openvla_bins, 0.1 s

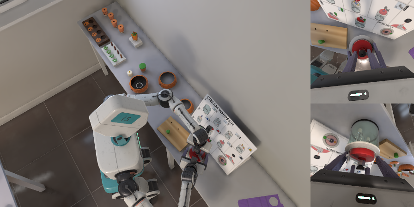R 248 296 1558, 32 -30 90, -93 -29 23, 111. L 246 276 1515, 9 45 89, 85 43 -30, 40. Base. Camera 2479, -8 -45 -89

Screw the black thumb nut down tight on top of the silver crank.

128 128 128 128 128 128 222 128 128 128 125 110 93 80 128 128 128
